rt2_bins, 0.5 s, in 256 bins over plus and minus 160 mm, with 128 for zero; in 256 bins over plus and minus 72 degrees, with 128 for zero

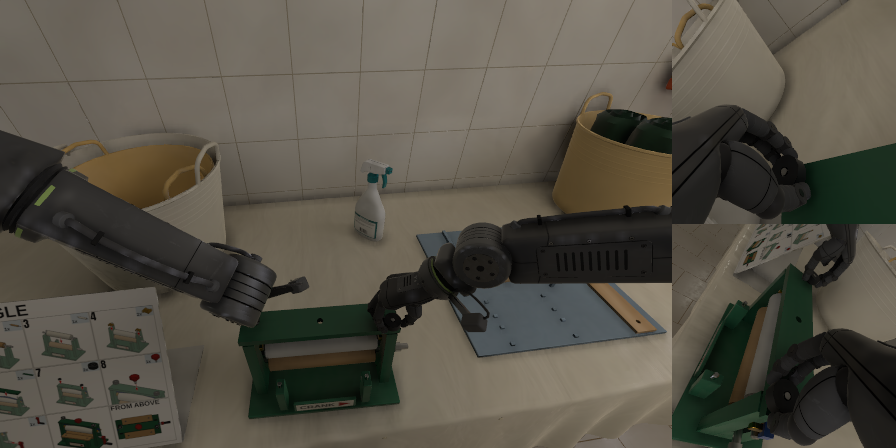R 418 -129 204, 0 -2 -100, 29 96 -2, 20, tips 7 24 103, 24 54 105, 5 59 105, -8 34 52, -17 33 47. L 457 122 205, 0 1 -100, -89 -46 0, 21, tips 16 -23 104, 20 -56 105, 5 -57 105, -8 -34 53, -18 -33 48. Base. Camera 135 -7 662, 77 -6 -63, -7 -100 0

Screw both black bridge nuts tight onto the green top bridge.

0 127 128 127 127 128 146 241 128 129 128 127 127 128 128 126 127 128 128 126 127 129 125 130 127 127 128 128 146 236 128 128 128 128 128 128 128 128 129 128 128 126 128 127 126 128 128 128
